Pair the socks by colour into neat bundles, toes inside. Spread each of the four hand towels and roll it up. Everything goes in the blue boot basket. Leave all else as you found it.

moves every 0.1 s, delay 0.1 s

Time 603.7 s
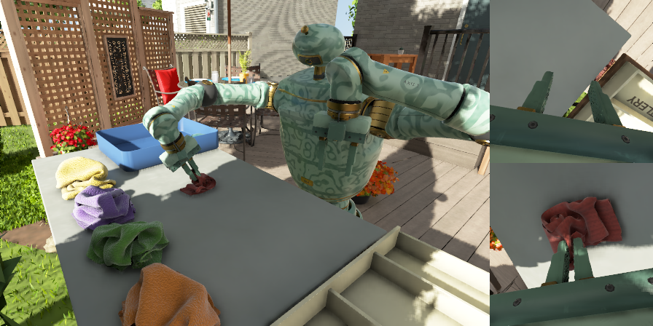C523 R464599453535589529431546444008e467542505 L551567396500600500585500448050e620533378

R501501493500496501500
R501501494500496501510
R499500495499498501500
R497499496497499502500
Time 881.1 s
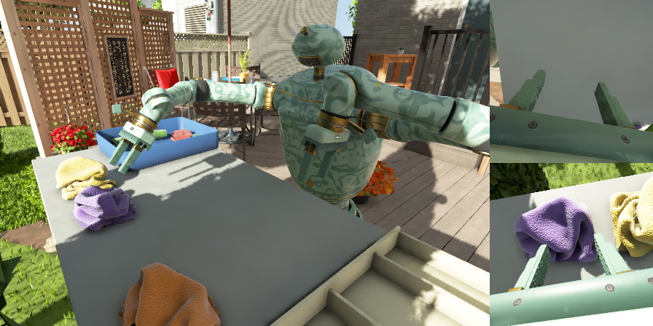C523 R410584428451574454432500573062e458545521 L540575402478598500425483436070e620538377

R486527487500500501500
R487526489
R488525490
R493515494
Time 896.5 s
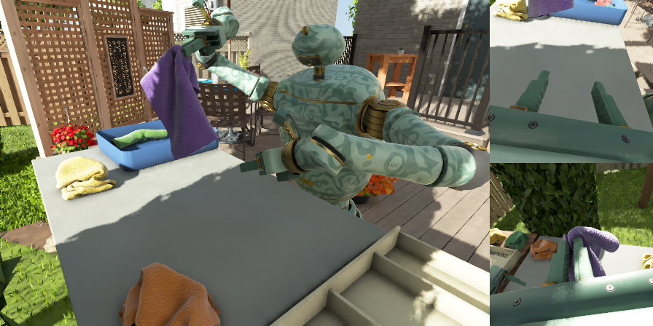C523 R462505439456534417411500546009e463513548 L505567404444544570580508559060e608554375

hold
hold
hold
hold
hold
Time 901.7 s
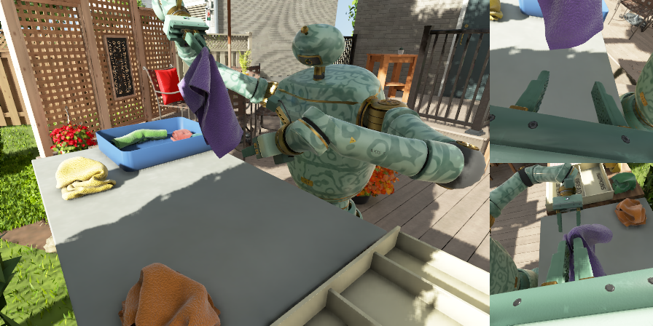C523 R477505447556557440428498431008e461519534 L507563417454546576586500552060e604554375

R508500505502486503500 L503500505
R508500506502486502500 L503500506500502499500
R507500505502486502500 L503500506499502499500
R507500505502486503500 L503500505499502500500
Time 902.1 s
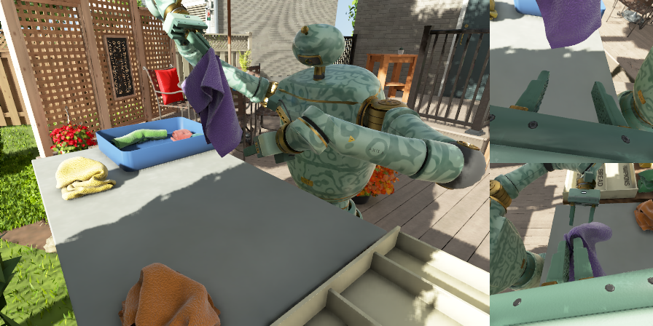C523 R480506449565561455444498417008e465515527 L508563420457547577587500549060e604553375

R507500505502487503500 L503500505499502500500
R507500505503486503500 L503500505
R506500505503487502500 L503501505499501499500
R505499503501492501500
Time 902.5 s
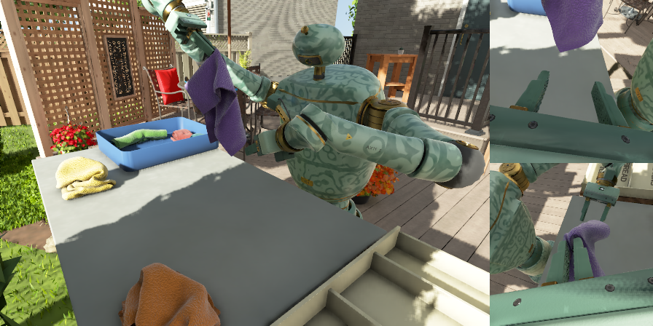C523 R482506451570565472463500407008e471510520 L509564422459548577588500547060e604553375

L501499502500501500500
hold
hold
hold
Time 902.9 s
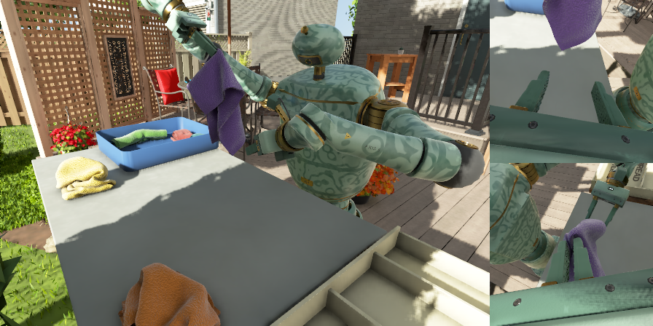C523 R483506452571566475467500406008e471510519 L509564422460549578589500546060e603553375

hold
R501499502
hold
R501499501
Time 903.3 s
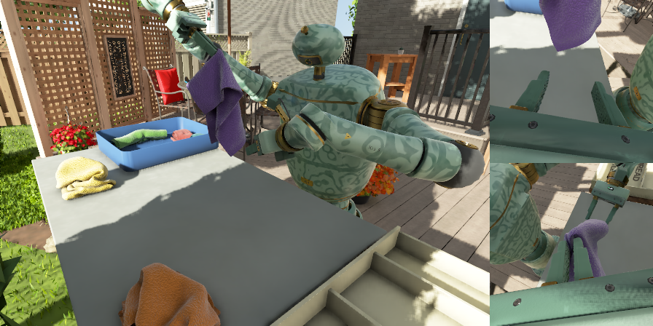C523 R483506452571566475467500406008e471510520 L509564422460549578589500546060e603553375

hold
hold
hold
hold
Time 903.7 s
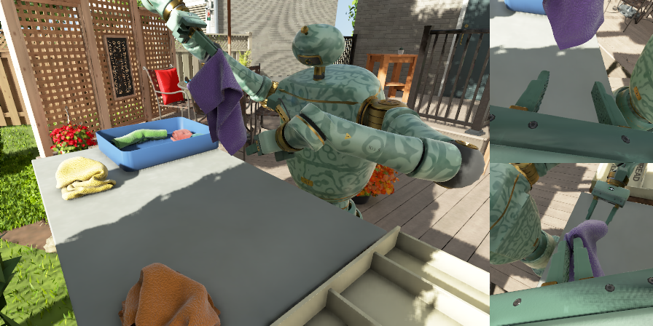C523 R483506452571566475467500406008e471510520 L509564422460549578589500546060e603553375

hold
hold
hold
hold
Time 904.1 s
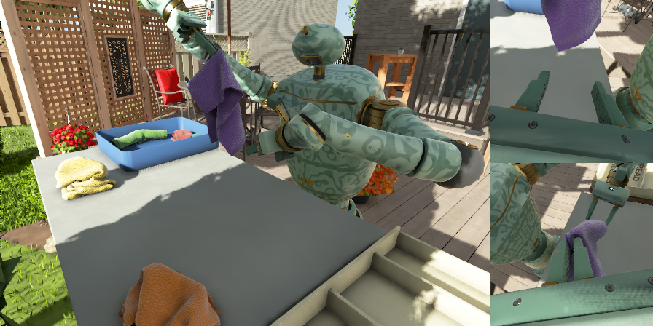C523 R483506452571566475467500406008e471510520 L509564422460549578589500546060e603553375

hold
hold
hold
hold
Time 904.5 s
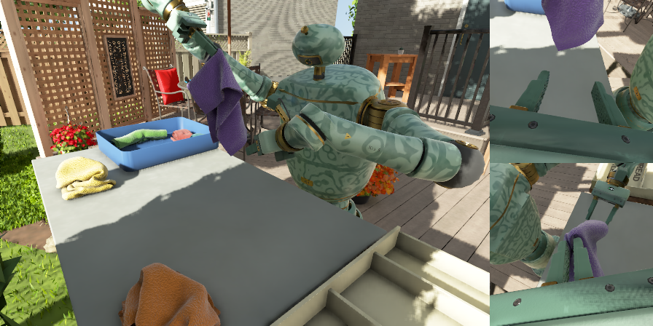C523 R483506452571566475467500406008e471510520 L509564422460549578589500546060e603553375

hold
hold
hold
hold
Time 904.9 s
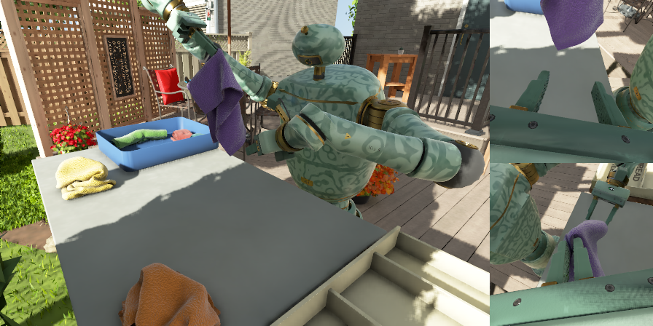C523 R483506452571566475467500406008e471510520 L509564422460549578589500546060e603553375

hold
hold
hold
hold
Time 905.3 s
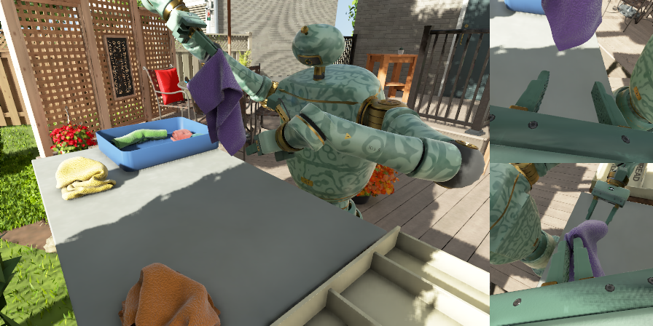C523 R483506452571566475467500406008e471510520 L509564422460549578589500546060e603553375

hold
R502500502500497499500 L492502510498506500513
R503500504499495499500 L482504520495512499527
R501501505499495498500 L477505523494514498500
R502501505500495498500 L478504524494514498513
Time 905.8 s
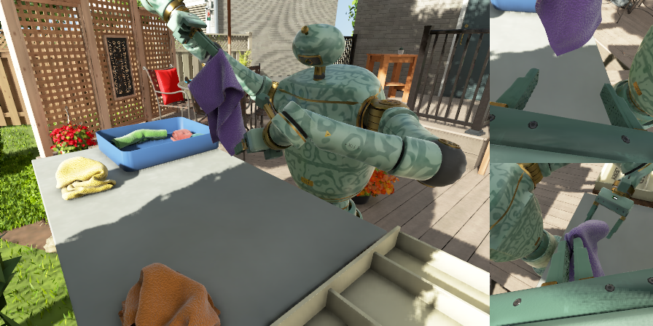C523 R483506453573564478472500404008e471510519 L503565429472554580595500533087e590552376

R503500504500494499500 L479505523494514498500
R503500503499494499500 L481504521494513499500
R502500503 L489503514496508500500e474500510
R501500502 L496500505
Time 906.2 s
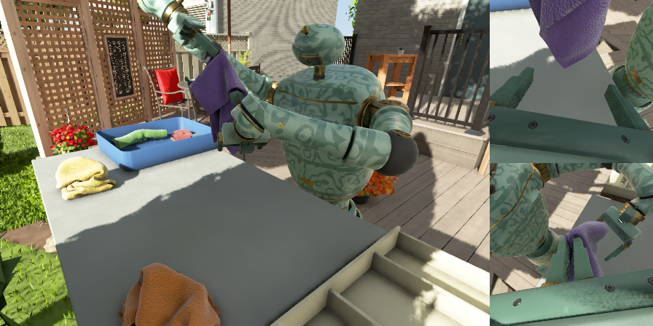C523 R484507454576563483478500402008e472510518 L495568438488560579599500515100e573550382

hold
hold
hold
hold
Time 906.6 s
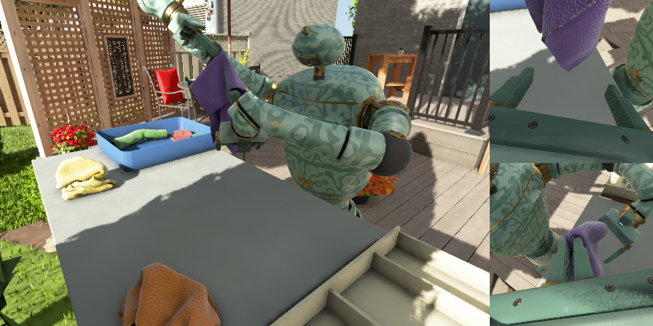C523 R484507454576563483478500402008e472510518 L495567438488560579599501515100e573551382

hold
hold
hold
hold
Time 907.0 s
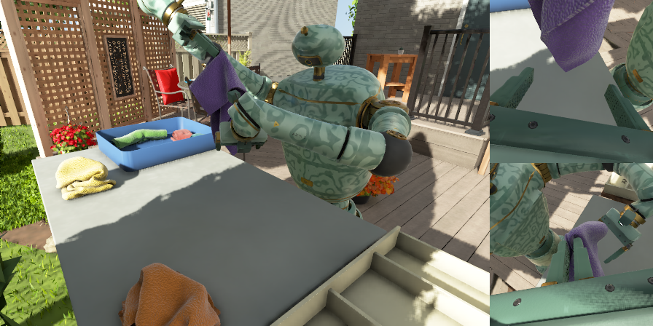C523 R484507454576563483478500402008e472510518 L495568437488560579599501515100e573551382

L500505508500500500495
L498510517500500500490
L498512520
L498512520500500500495
